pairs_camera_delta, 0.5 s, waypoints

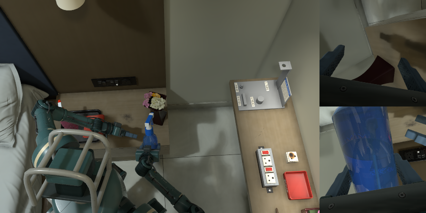R -44 198 1583, 13 -36 92, -99 -1 14, 71. L -161 156 1757, 83 27 49, -48 -10 87, 100. Base. Camera 2110, -3 -44 -90

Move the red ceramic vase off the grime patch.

R: position x=-52 y=+45 z=+102 rotation rx=-16.9 ry=-9.8 rz=-12.5 grip=-3 | L: position x=-14 y=-5 z=+4 rotation rx=+3.5 ry=+15.1 rz=-19.0
